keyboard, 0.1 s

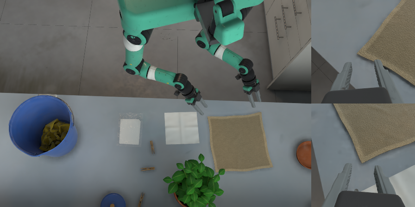R 266 1420 510, 57 76 -32, -46 -3 -89, 38. L 552 1419 549, 42 76 -49, -73 -3 -69, 38. Base. Camera 1491, 1 93 36, 100 -1 0

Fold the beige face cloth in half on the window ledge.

-
